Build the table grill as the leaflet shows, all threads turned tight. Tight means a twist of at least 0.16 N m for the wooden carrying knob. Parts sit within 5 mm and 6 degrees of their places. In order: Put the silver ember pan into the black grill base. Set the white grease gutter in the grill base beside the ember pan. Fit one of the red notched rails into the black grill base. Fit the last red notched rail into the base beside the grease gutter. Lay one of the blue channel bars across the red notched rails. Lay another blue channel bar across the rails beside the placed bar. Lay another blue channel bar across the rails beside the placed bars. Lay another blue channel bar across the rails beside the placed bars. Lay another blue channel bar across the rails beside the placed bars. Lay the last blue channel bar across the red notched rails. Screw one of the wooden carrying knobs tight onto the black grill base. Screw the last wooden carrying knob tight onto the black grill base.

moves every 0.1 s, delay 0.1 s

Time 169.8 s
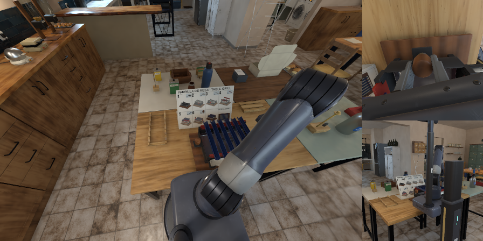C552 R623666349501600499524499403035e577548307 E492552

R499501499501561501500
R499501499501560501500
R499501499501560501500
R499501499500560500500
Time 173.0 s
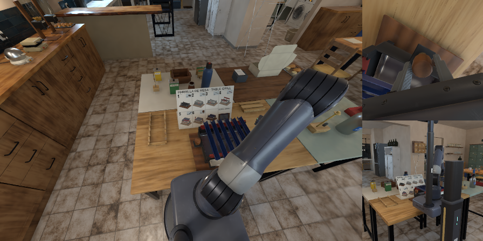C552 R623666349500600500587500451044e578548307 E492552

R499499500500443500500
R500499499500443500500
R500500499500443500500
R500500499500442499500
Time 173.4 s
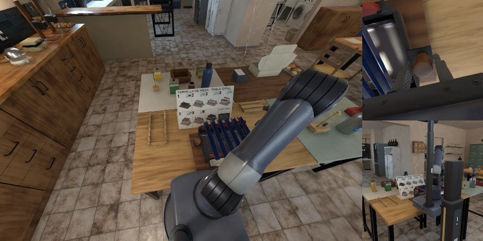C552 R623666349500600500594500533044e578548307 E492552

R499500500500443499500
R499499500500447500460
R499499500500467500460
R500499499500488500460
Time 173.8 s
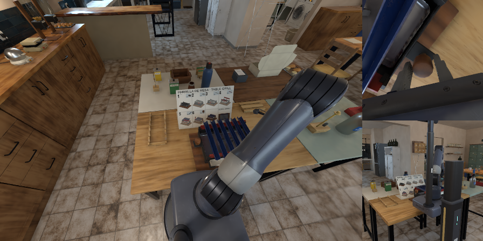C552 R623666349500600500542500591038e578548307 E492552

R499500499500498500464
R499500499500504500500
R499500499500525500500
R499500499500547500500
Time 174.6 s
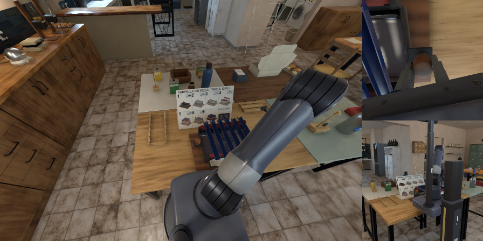C552 R623666349500600500597500526035e578548307 E492552

R499500499500559501500
R499500499500561500500
R499500499500559501500
R499500499500559501500
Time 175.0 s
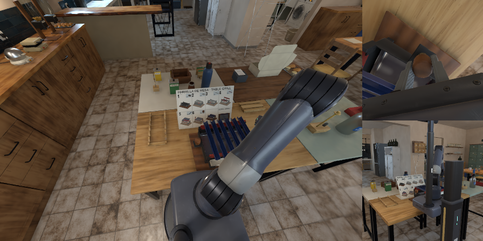C552 R623666349500600500581499442035e578548307 E492552

R499500499500561501500
R499500499501560501500
R499500499501561500500
R499500499500560500500
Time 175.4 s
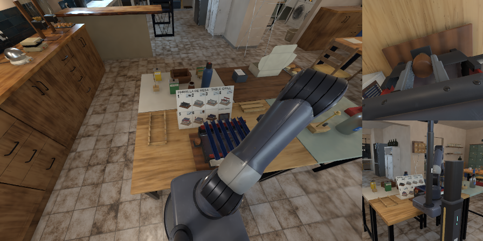C552 R623666349500600499506499400035e578549307 E492552

R499500499501560501500
R499501499501559501500
R499501499500560500500
R499501499500560500500
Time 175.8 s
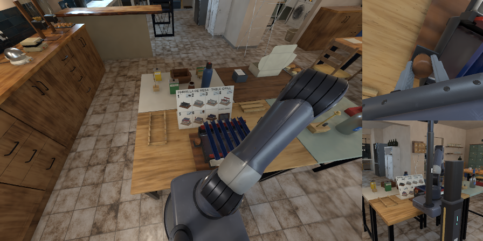C552 R623666349500600500426500433034e578549307 E492552

R499501499500561500500
R499501499500561501500
R499501499500559501500
R499501499500556501500
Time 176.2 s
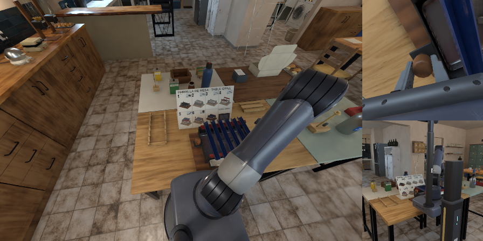C552 R623666349500600500401500517034e578549307 E492552

R499501499500534501500
R499501499500512501500
hold
hold
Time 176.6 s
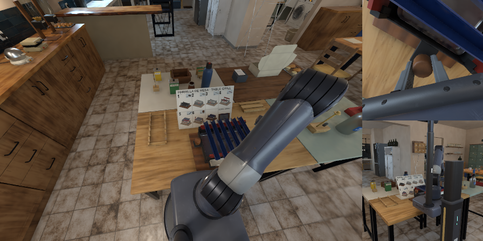C552 R623666349500600500417500555034e578548307 E492552

R499501499500500500510
R499501499500500500509
R499501499500499501500
hold
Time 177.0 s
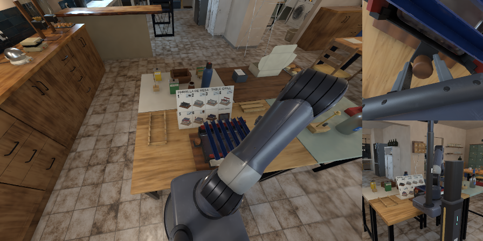C552 R623666349500600500417500556043e578548307 E492552

R500499500500496500500
R500499500500476500500
R500499500500455500500
R500499500500445500500
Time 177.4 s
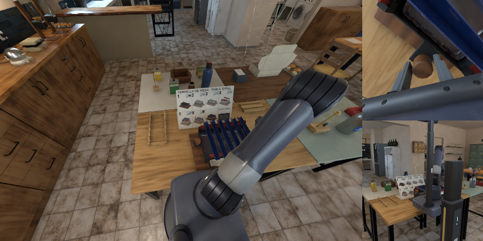C552 R623666349500600500406500534043e578549307 E492552

R499499500500442499500
R499500499501442500500
R499500499500442500500
R500499499500443500500
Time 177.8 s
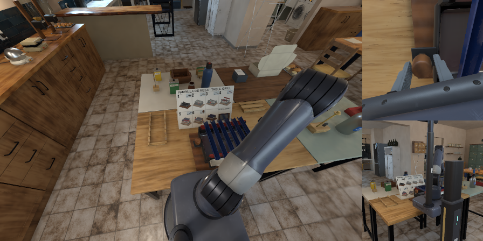C552 R623666349500600500413500451043e578549307 E492552

R500499500500443500500
R500499500501442500500
R499500500500442500500
R500499499500444499500
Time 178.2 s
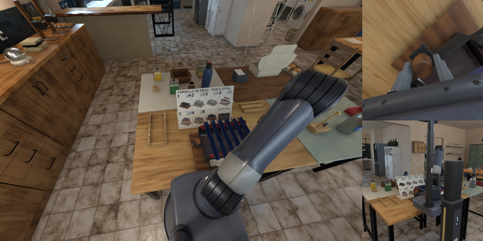C552 R623666349500600500480500402043e578549307 E492552

R500499499500443499500
R500499499500442500500
R499500500500442500500
R499500500500443500500
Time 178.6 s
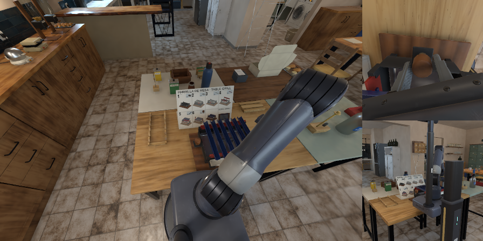C552 R623666349500600500560500420043e578549307 E492552

R499499500500443500500
R500499499500442500500
R500499499500443500500
R500500499501442500500
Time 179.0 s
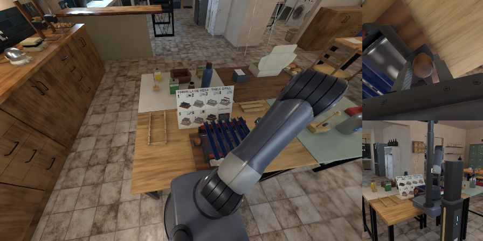C552 R623666349500600500600500494043e578549307 E492552

R499500500501443499500
R499499500500443499500
R500499500500446499460
R500499500500465500460
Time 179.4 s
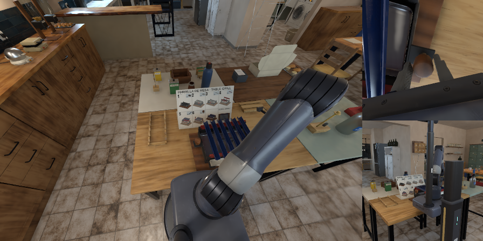C552 R623666349500600500571500570043e578548307 E492552

R499500499500487500460
hold
R499499499500504500500
R499500499500523500500
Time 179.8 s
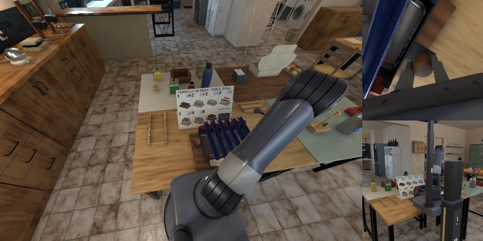C552 R623666349500600500555500583034e578549307 E492552

R499500499500544500500
R499500499500553500500
R499500499500554501500
R499500499500554501500
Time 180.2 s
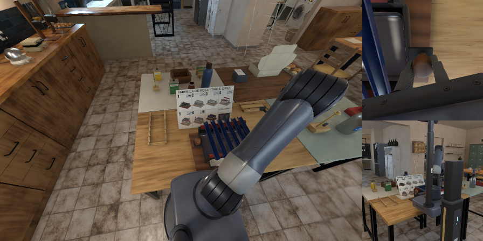C552 R623666349500600500594500534034e578548307 E492552

R499500499500554501500
R499500499500555501500
R499500499500554501500
R499500499500554501500
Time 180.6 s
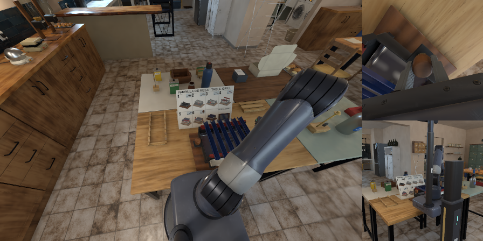C552 R623666349501600500589499454034e578548307 E492552

R499500499500555501500
R499500499500556501500
R499500499501555501500
R499500499501556501500
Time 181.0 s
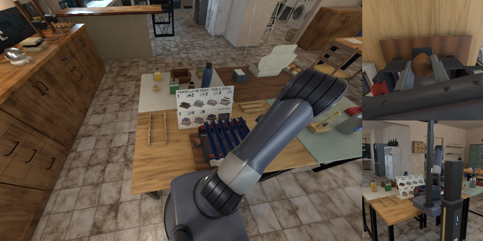C552 R623666349501600499528499404034e578549307 E492552

R499500499501556501500
R499500499501556501500
R499500499501555501500
R499500499500556500500
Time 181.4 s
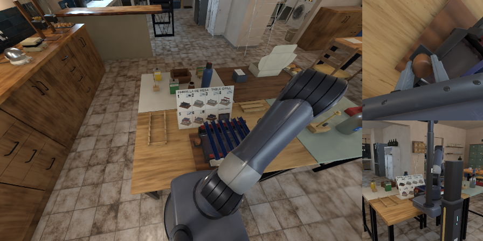C552 R623666349500600499458499409034e578549307 E492552

R499501499500556500500
R499501499500555500500
R499501499500555500500
R499501499500554500500
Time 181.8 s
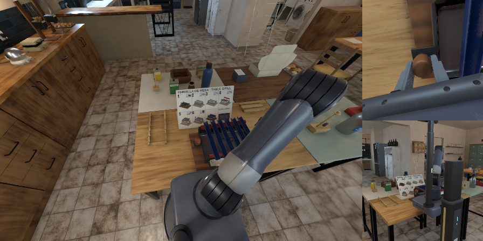C552 R623666349500600500402500479034e578549307 E492552

R499501499500552500500
R499501499500533500500
R499500500500514500500
hold
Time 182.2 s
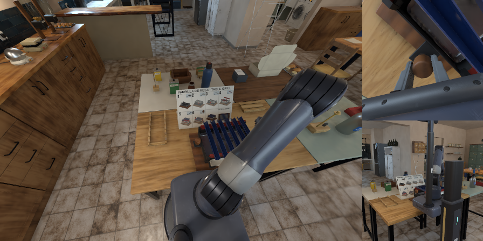C552 R623666349500600500407500537035e578549307 E492552

hold
R499500500501501500512
hold
hold
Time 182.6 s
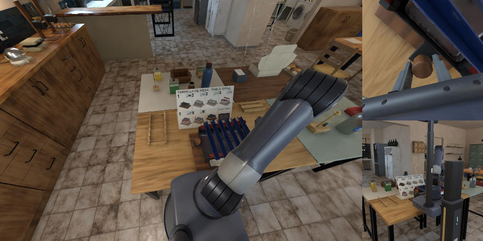C552 R623667349500600500408500538045e578549307 E492552

R500499499500500500500
hold
hold
R500500500
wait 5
R500500499
hold
hold
hold
R500491500
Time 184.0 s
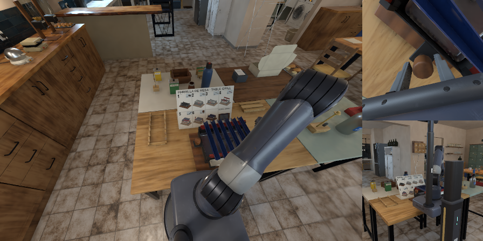C552 R623667349500600500408500538046e578549307 E492552

R499480500500500500508
R499468499
R499460499500500500523
R500457499
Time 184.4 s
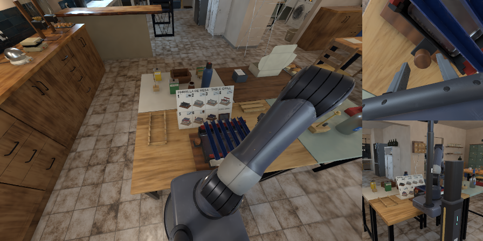C552 R623657349500600500408500538059e575545304 E492552

R500458500500500500517
R499466500
R499477500
R500489499
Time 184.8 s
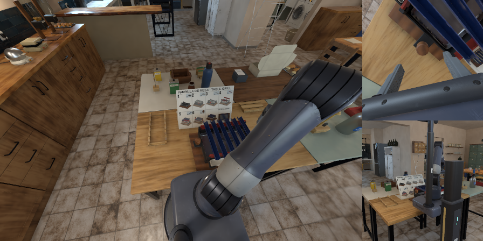C552 R623641349500600500408500538080e570540299 E492552

R500497499
hold
hold
hold
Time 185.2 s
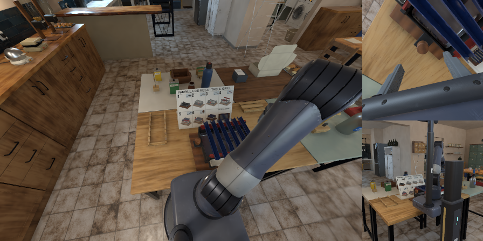C552 R623639349500600500408500538080e569539298 E492552

hold
hold
hold
hold
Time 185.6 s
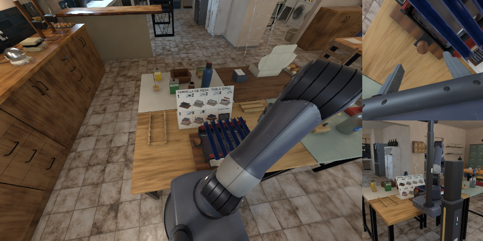C552 R623639349500600500408500538080e569539298 E492552

hold
